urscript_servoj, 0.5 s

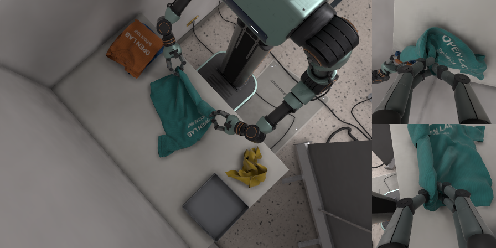R joints -27 7 88 63 -56 -17, 281 -133 57, 27 69 -67, 95 -29 9, 0, tips 0 -7 147, 12 6 147, -12 6 148. L joints -22 15 87 73 -61 -165, 313 148 91, 25 -73 -64, 78 54 -32, 0, tips 0 3 145, 12 -6 148, -12 -7 145. Torso joints 941. Base. Camera 518 179 1322, -7 -8 -99, -74 67 0
servoj([-0.4629, 0.1227, 1.5326, 1.1007, -0.9773, -0.2928]) # right
rq_move(255) # right
set_thumb([0.000, -0.007, 0.147]) # right
set_index([0.012, 0.006, 0.147]) # right
set_middle([-0.012, 0.006, 0.148]) # right
servoj([-0.3877, 0.2631, 1.5268, 1.2686, -1.0731, -2.8768]) # left
rq_move(255) # left
set_thumb([0.000, 0.003, 0.145]) # left
set_index([0.012, -0.006, 0.148]) # left
set_middle([-0.012, -0.007, 0.145]) # left
set_torso([0.941])
set_base([0.000, 0.000, 0.0000])

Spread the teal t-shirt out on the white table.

servoj([-0.4653, 0.1209, 1.5290, 1.1027, -0.9749, -0.2980]) # right
set_thumb([0.000, -0.006, 0.141]) # right
set_index([0.012, 0.008, 0.144]) # right
set_middle([-0.012, 0.008, 0.144]) # right
servoj([-0.3903, 0.2634, 1.5321, 1.2667, -1.0733, -2.8734]) # left
set_thumb([0.000, 0.007, 0.142]) # left
set_index([0.012, -0.008, 0.144]) # left
set_middle([-0.012, -0.011, 0.144]) # left
set_base([0.000, 0.000, 0.0002])
